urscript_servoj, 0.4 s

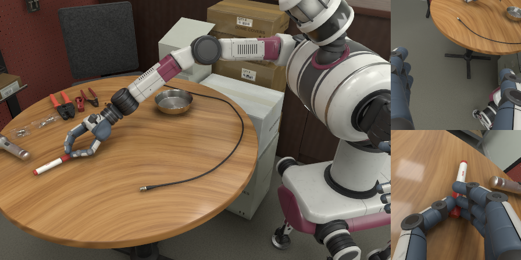R joints 135 7 23 43 75 -15 -54, 1012 -128 776, 79 43 -44, 61 -62 50, 0, tips 0 -9 143, 23 4 145, 0 7 145, -23 11 147. L joints 139 137 125 131 146 77 -118, 370 406 1040, 69 -51 -52, -58 -81 2, 126, tips 0 76 145, 23 -74 147, 0 -74 147, -23 -74 147. Torso joints 19. Camera 829 780 1464, -19 -79 -58, -97 23 1
servoj([2.3594, 0.1242, 0.4084, 0.7491, 1.3016, -0.2626, -0.9508]) # right
rq_move(255) # right
set_thumb([0.000, -0.009, 0.143]) # right
set_index([0.023, 0.004, 0.145]) # right
set_middle([0.000, 0.007, 0.145]) # right
set_ring([-0.023, 0.011, 0.147]) # right
servoj([2.4216, 2.3987, 2.1757, 2.2848, 2.5510, 1.3495, -2.0614]) # left
rq_move(0) # left
set_thumb([0.000, 0.076, 0.145]) # left
set_index([0.023, -0.074, 0.147]) # left
set_middle([0.000, -0.074, 0.147]) # left
set_ring([-0.023, -0.074, 0.147]) # left
set_torso([0.019])

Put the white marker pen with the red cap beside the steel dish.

servoj([2.3423, 0.1159, 0.4577, 0.7317, 1.3418, -0.1787, -0.9955]) # right
set_thumb([0.000, -0.005, 0.142]) # right
set_middle([0.000, 0.006, 0.145]) # right
set_ring([-0.023, 0.005, 0.145]) # right
servoj([2.4212, 2.3976, 2.1760, 2.2845, 2.5508, 1.3487, -2.0609]) # left
